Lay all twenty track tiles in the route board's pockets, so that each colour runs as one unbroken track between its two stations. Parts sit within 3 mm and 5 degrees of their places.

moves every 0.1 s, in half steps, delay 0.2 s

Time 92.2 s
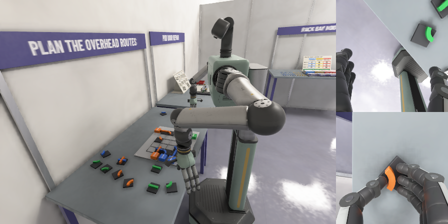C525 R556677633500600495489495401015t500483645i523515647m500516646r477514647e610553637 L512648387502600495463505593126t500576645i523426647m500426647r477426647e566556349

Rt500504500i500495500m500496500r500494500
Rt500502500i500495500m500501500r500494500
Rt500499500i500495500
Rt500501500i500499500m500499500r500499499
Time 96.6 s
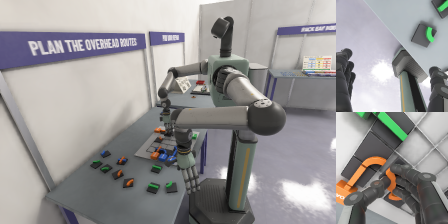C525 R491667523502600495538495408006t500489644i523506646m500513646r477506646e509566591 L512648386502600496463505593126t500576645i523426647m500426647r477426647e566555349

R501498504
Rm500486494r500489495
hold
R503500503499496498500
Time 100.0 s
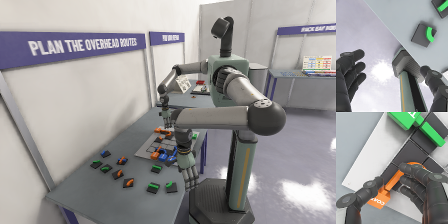C525 R488666550502600494529493405026t500477645i523521646m500521647r477521647e521563611 L512648387502600496463505593091t500558646i523449647m500449647r477449647e566555349

R490500625502518499500 Lt500492499i500511500m500511500r500511500
R489498623500520500500 Lt500491500i500512500m500512500r500512500
R487498624501520502500 Lt500490500i500512500m500512500r500512500
R489498623501518502500e540486529 Lt500490500i500512500m500512500r500512500
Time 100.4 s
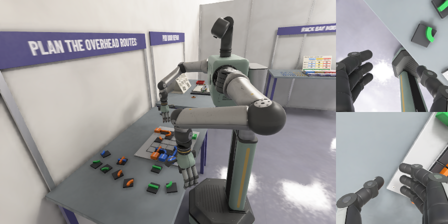C525 R485666577502600494515494401026t500477645i523521646m500521647r477521647e534561623 L512648386502600496463505593071t500550645i523462647m500462647r477462647e566555349

R489498623502518499500 Lt500490500i500512500m500512500r500512500
R487498624503518501500 Lt500490500i500506500m500506500r500506500
R489500623501520502500 Lt500489500i500506500m500506500r500506500
R489502623501520502500 Lt500488500
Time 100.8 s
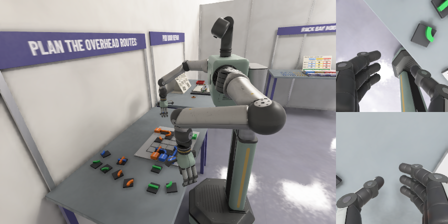C525 R481666603501600494501494400026t500477645i523521646m500521647r477521647e542559628 L512648387502600495463505593047t500539645i523475647m500475647r477475647e566555349

R489504623503518501500 Lt500488500
R488506621503518501500 Lt500497499i500503499m500503499r500503499
R490510608500516500500 Lt500489497i500507498m500507498r500507498
R494512576500512500500e472506485 Lt500497500i500501500m500501500r500501500
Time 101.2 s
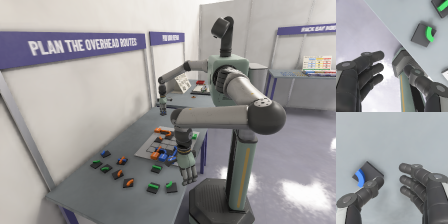C525 R479667630499600495487495401026t500477645i523521646m500521647r477521647e544560629 L512648387502600495463505593032t500528645i523479647m500479647r477479647e566555349

R496510545503508501500e478502489 Lt500498500i500501500m500501500r500501500
R498502516e490502496 Lt500491497i500503499m500503499r500503499
R503500503e497506499 Lt500498500i500498500m500498500r500498500
hold
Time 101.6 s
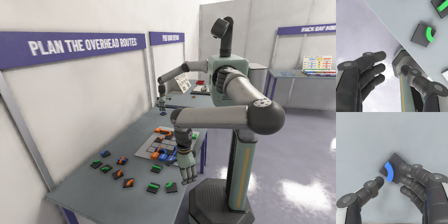C525 R477670642499600495481495402026t500477645i523521646m500521647r477521647e541561627 L511648387502600495463505593024t500523644i523482646m500482646r477482646e566555349

hold
R501516497t500503500i500498500m500497500r500497500
R501532497t500505500i500496500m500495500r500495500
R501532497t500505500m500495500
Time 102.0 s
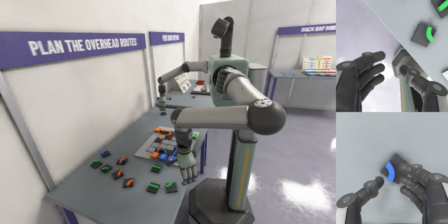C525 R478672641499600495481495402024t500478645i523520646m500520647r477520647e541562627 L512648387502600495463505593025t500522644i523480646m500480646r477480646e566555349

R502524499t500505500i500496501m500495500r500495500
R502516499t500505500i500496501m500495500r500495500
R502510499t500505500i500496500m500495500r500495500
Rt500505500i500494500m500495500r500495500
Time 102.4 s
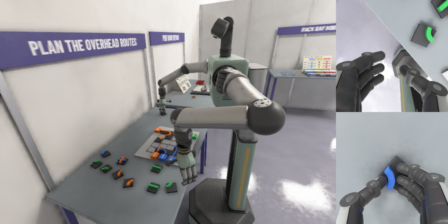C525 R477677641499600495481495402014t500483645i523516647m500515647r477515647e539565625 L512648387502600495463505593025t500522644i523480646m500480646r477480646e566555349

Rt500505500i500494500m500499500r500495500
Rt500500501i500495500r500495500
Rt500499500i500494500m500500499r500495500
Rt500501500i500497500m500498499r500497500
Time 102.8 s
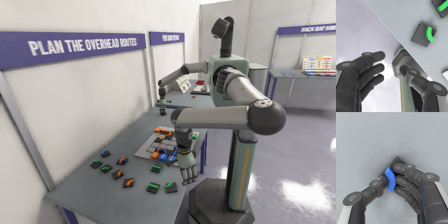C525 R477677641499600496481495402009t500487645i523510647m500514647r477509647e539566625 L512648387502600495463505593025t500522644i523480646m500480646r477480646e566555349

Rt500509496i500496498m500493498r500497498
Rt500517492i500493496m500489496r500493496
Rt500523488i500490494m500486494r500490494
Ri500491495r500490495
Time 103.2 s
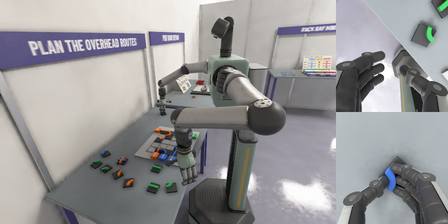C525 R477677641499600495481495402007t500488644i523506646m500513647r477506646e539566625 L512648387502600495463505593025t500522644i523480646m500480646r477480646e566555349

Rr500491496
R504500499t500520490m500486495
R504494499
R504484499
R502466499
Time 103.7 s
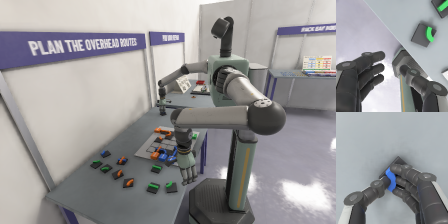C525 R477677641499600495481495402006t500489644i523506645m500513647r477506646e539565625 L512648387502600495463505593025t500522644i523480646m500480646r477480646e566555349

R501450497500496500500
R502448478500482500500
R499458451500466500500
R497472417499442498500
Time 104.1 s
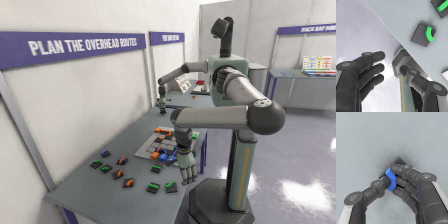C525 R477670641499600495484495401006t500489644i523506645m500513647r477506646e542561628 L512648387502600495463505593025t500522644i523480646m500480646r477480646e566555349

R492482389499420498500e478476487
R490490374500408500500m500485494e465478482
R492494374500408500500
R495498375499408498500
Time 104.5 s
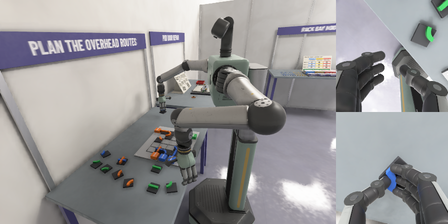C525 R476664621502600495532495405006t500489644i523506646m500513647r477506646e539555626 L512648387502600495463505593025t500522644i523480646m500480646r477480646e566555349

R495498375499408498500
R494500377498410501500
R493498376498410501500e438488447
R494498377500410500500e434488438
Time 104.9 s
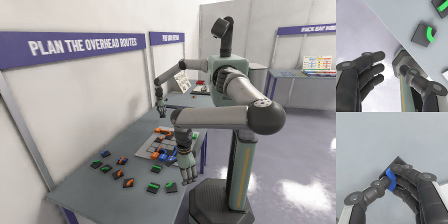C525 R474664594504600498585495448006t500489644i523506646m500513647r477506646e528554619 L512648387502600495463505593025t500522644i523480646m500480646r477480646e566555349

R493498376500410500500e435490429
R495500375499408498500e433488419
R492496378500410500500
R493498376500408500500
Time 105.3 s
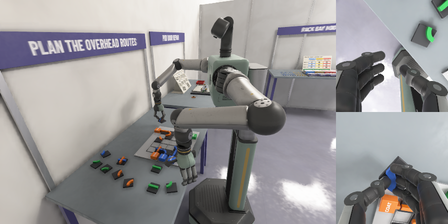C525 R472664563505600501597495522006t500489644i523506646m500513647r477506646e515551604 L512648386502600495463505593025t500522644i523480646m500480646r477480646e566555349

R494500377500410500500
R493498376498408501500
R494498377498408501500
R494498379500408500500
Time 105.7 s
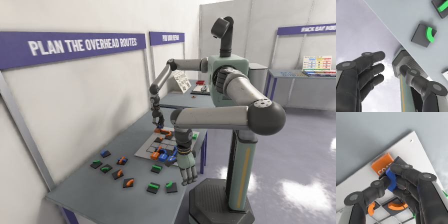C525 R471664539503600504568495573006t500489644i523506646m500513647r477506646e504549583 L512648386502600495463505593025t500522644i523480646m500480646r477480646e566555349

R494500379500410500500
R494504377500410500500i500491496m500484493e486494374
R494506384500414500500
R496508411500432500500e501514411
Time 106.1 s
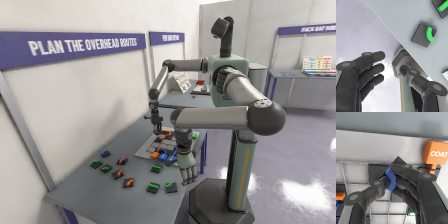C525 R469665512501600505505495600006t500489644i523506646m500513647r477506646e498547557 L512648386502600495463505593025t500522644i523480646m500480646r477480646e566555349

R496510443498456501500e503522449
R499508477498480501500e500518478
hold
hold
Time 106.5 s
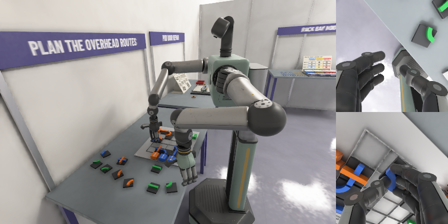C525 R468667495499600505462495592006t500489644i523506646m500513647r477506646e499550544 L512648386502600496463505593025t500522644i523480646m500480646r477480646e566556349

hold
R504516499501498502500e497524493
R506532498503496501500e504542494
R507530501503496501500
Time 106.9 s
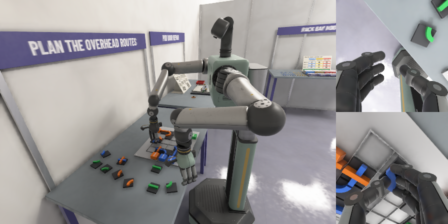C525 R468668495498600505461495592006t500489644i523506646m500513647r477506646e499552544 L512648387502600495463505593025t500522644i523480646m500480646r477480646e566555349

R501520504
R501516504
R503512501e501524497
hold
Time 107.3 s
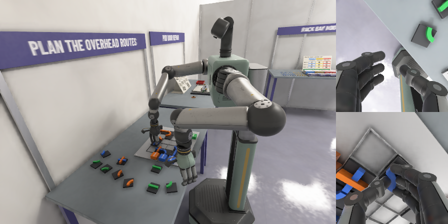C525 R468674495498600506459494591006t500489644i523506646m500513647r477506646e499557543 L512648386502600496463505593025t500522644i523480646m500480646r477480646e566555349

hold
hold
Rt500510496i500495498m500491497r500495498
Rt500499500i500499500m500499500r500499500
Ri500501500m500501500r500501500
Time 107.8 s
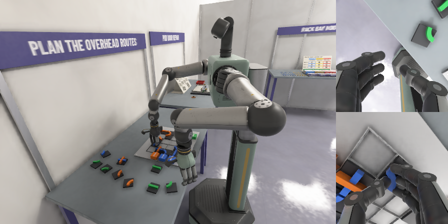C525 R468675495497600506459494591009t500488644i523508646m500515647r477508646e499559544 L512648386502600496463505593025t500522644i523480646m500480646r477480646e566555349

Rt500499500
Rt500499500i500501500m500501500r500501500
Ri500501500r500501500
Rt500494501i500506500m500505500r500506500
Rt500488501i500513500m500509499r500514500
Rt500485501m500507499
Rt500484501m500503499r500508500
R504496500t500486502m500499500 L499500503500496500500
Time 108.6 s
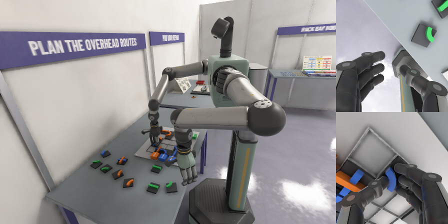C525 R468675495497600506460494591021t500483643i523518646m500522647r477518646e499559544 L512648386502600496463505593025t500522644i523480646m500480646r477480646e566555349

R504480500t500488502 L490508506500480500500
R503464501 L478518511500460500500
R501448502t500503500 L464530519498434501500
R506434509500502500500t500507500 L453536523498414501500
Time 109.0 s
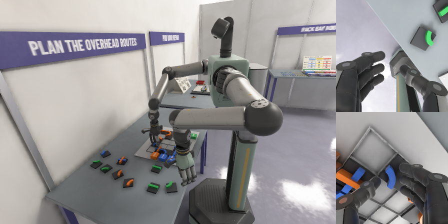C525 R468671494497600506459494591034t500469645i523521646m500521646r477521646e499556545 L509650387503600496449505586025t500522644i523480646m500480646r477480646e562555349

R516414524500508500500t500508500 L448536525498408501500
R529406546500514500500 L448532525499406503500
R548426576499520498500 L451528524499408503500
R560454596499526498500 L451524524501406502500e437498521
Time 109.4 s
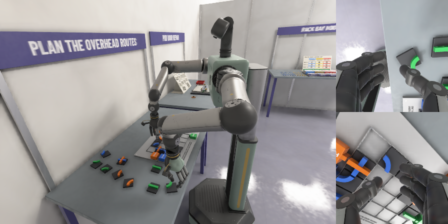C525 R472652501497600506466494594027t500476645i523521646m500521646r477521646e499544554 L496659393505600498404505528025t500522644i523480646m500480646r477479646e545555353

R566480605500530500500 L448522525501404502500e441498524
R565496603500530500500 L447516524498406501500
R565500603499530498500 L451518522498406501500
R563498604499530498500 L449514523499408503500
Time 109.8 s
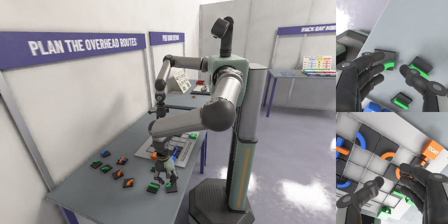C525 R484648521498600506485494599026t500477645i523521646m500521646r477521646e503540578 L486664398505600502406505467025t500522644i523480646m500480646r477479646e533555358

R565498603499530498500 L449514523501408502500
R567500602500530500500e555496594 L453512521500412500500
R565500603500530500500 L466510516498434501500
R563500602501530497500 L480508510498460501500
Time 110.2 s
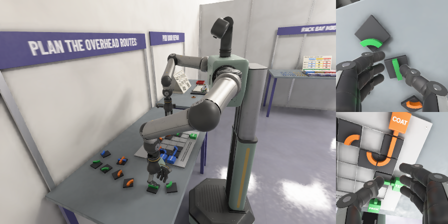C525 R497648543499600505507495600026t500477645i523521646m500521646r477521646e514539601 L474667402503600505448505415025t500522644i523480646m500480646r477479646e525558362

R565500601501530497500 L494504507501482502500
R565500603500530500500 L499500503
R567498602500530500500
R565498601500528500500e618510573
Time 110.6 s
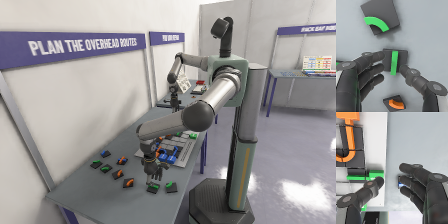C525 R511648565501600505530495595026t500477645i523521646m500521646r477521646e533541622 L471669404502600505464505407025t500522644i523480646m500480646r477479646e523559364

R562500600500528500500e630514566
R563500602500530500500
R565500601500530500500
R563500597500530500500
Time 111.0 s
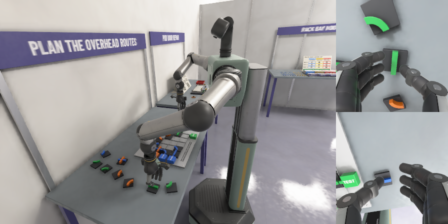C525 R526648590502600504552495585026t500477645i523521646m500521646r477521646e563545637 L471669404501600505464505407025t500522644i523480646m500480646r477479646e523559364

R564500599499530498500
R559500593501526497500e623536496 Le496500500
R546500570502520499500e581514493
R528498543502512499500e543500494
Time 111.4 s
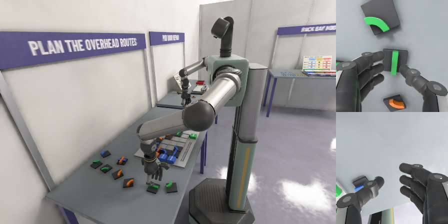C525 R537648609503600503567496574026t500477645i523521646m500521646r477521646e595555639 L472669404501600505464505407025t500522644i523480646m500480646r477479646e523559364

R509498518502506499500e514498498
hold
hold
hold
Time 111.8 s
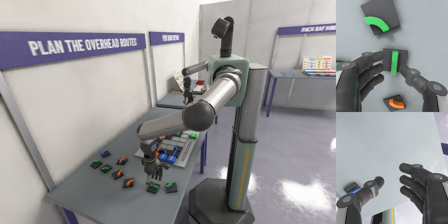C525 R540648615504600503571495570026t500477645i523521646m500521646r477521646e602555638 L471669404501600505464505407025t500522644i523480646m500480646r477479646e522559364

hold
hold
hold
L501498497
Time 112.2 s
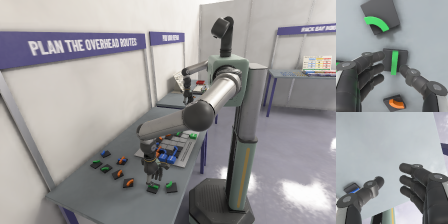C525 R541648615504600503571495570026t500477645i523521646m500521646r477521646e601555638 L472669404501600505464505407025t500522644i523480646m500480646r477479646e523559364

hold
hold
hold
L494508502
L486516503
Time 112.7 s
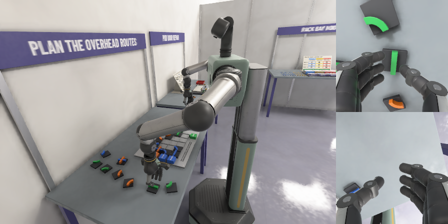C525 R540648614504600504571495570026t500477645i523521646m500521646r477521646e601555639 L471669404501600505464505407025t500522644i523480646m500480646r477479646e523559364

L490514502499500498500
hold
hold
R504498499
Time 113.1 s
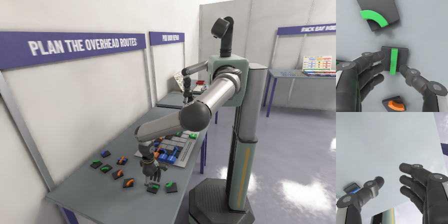C525 R540648615504600504571495570026t500477645i523521646m500521646r477521646e601555639 L469671404502600505464505407025t500522644i523480646m500480646r477479646e520560366

L502500499t500499500i500501500m500501500r500501500
L501512497t500496500i500504500m500504500r500504500
L501522497
L502524499i500504500m500504500r500504500
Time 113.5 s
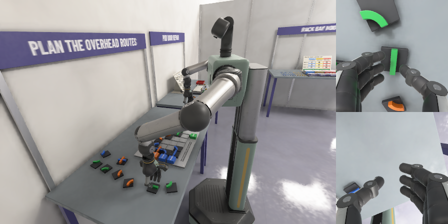C525 R541648614504600504571495570026t500477645i523521646m500521646r477521646e601555639 L469672404502600505464505407023t500521644i523480646m500480646r477480646e520560366

L502518499t500496500i500504500m500504500r500504500
L503510501i500504501m500504501r500504501
L503506501t500496500i500504500m500504500r500504500
Lt500496500i500505500m500505500r500505500
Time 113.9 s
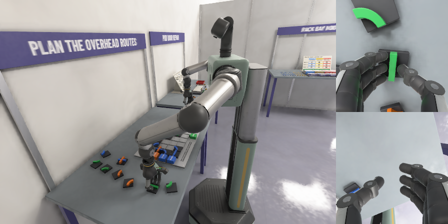C525 R540648614504600504571495570026t500477645i523521646m500521646r477521646e601555639 L469676404502600505464505407013t500517644i523486647m500486647r477486647e519562367

Lt500497501i500505500m500505500r500505500
Lt500502501i500501500m500501500r500502500
Lt500493497i500504498m500504498r500504498
Lt500485493i500508496m500508496r500507496
Lt500478489i500511495m500511495r500511495
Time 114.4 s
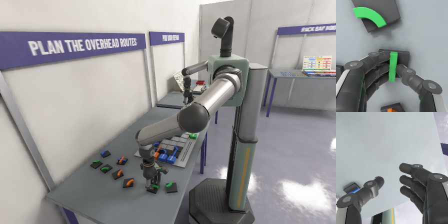C525 R541648615504600503571495570026t500477645i523521646m500521646r477521646e601555639 L469676404502600504464505407009t500515645i523488647m500488647r477489647e519562367

hold
L502494499i500511495m500511495
L502486499
L502466499r500511495
L503452503500502500500e506476493
